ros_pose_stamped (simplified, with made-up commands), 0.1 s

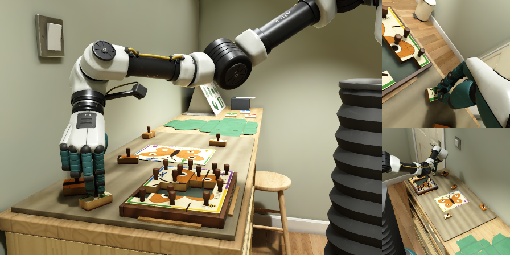R 508 -498 53, 0 -1 -100, 73 69 0, 5, tips 15 35 125, 25 53 127, 7 56 126, -10 40 66, -22 39 59. Base. Camera 902 -29 277, -82 -54 -19, -55 84 1
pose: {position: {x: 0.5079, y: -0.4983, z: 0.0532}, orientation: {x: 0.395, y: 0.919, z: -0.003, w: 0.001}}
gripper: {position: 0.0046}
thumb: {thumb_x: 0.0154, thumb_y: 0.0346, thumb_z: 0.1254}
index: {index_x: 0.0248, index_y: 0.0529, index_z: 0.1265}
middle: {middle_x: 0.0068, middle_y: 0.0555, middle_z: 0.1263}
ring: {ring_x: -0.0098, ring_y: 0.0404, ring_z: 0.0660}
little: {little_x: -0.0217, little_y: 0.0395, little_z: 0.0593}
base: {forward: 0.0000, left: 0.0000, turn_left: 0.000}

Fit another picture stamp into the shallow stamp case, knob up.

pose: {position: {x: 0.5079, y: -0.4983, z: 0.0533}, orientation: {x: 0.395, y: 0.919, z: -0.003, w: 0.001}}
gripper: {position: 0.0000}
thumb: {thumb_x: 0.0159, thumb_y: 0.0446, thumb_z: 0.1213}
index: {index_x: 0.0227, index_y: 0.0474, index_z: 0.1240}
middle: {middle_x: 0.0058, middle_y: 0.0516, middle_z: 0.1232}
ring: {ring_x: -0.0098, ring_y: 0.0404, ring_z: 0.0635}
little: {little_x: -0.0207, little_y: 0.0395, little_z: 0.0573}
